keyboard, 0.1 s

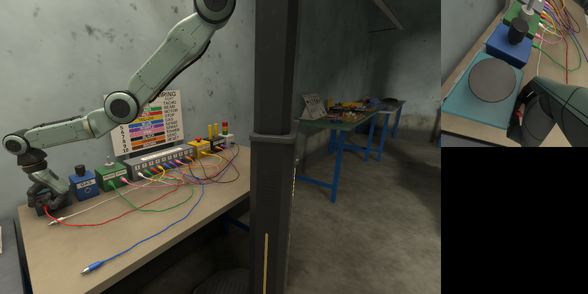R -648 426 660, -42 87 -25, 74 49 46, 3, tips 21 40 128, 25 70 131, 8 55 76, -14 52 67. Base. Camera 458, -1 30 95, 100 3 0

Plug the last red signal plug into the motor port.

> d2 r2 z3 thumb -1 -4 0 index 0 3 0
